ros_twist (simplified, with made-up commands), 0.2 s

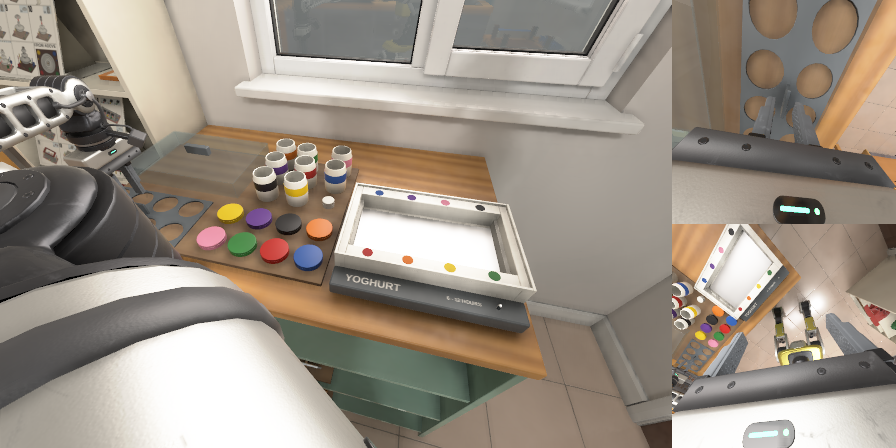R 404 5 471, 0 0 -100, 0 -100 0, 110. L 96 713 70, 0 -1 -100, -85 -53 0, 26. Base. Head 46 45. Camera 97 58 446, 49 50 -71, 72 -70 0

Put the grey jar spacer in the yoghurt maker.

right_twist: {linear: {x: 0.000, y: 0.000, z: 0.000}, angular: {x: 0.00, y: 0.00, z: 0.00}}
right_gripper: {position: 0.110}
left_twist: {linear: {x: -0.030, y: 0.016, z: -0.002}, angular: {x: 0.00, y: 0.00, z: 0.00}}
left_gripper: {position: 0.026}
cmd_vel: {linear: {x: 0.000, y: 0.000}, angular: {z: 0.00}}
head: {pan: 0.00, tilt: 0.00}
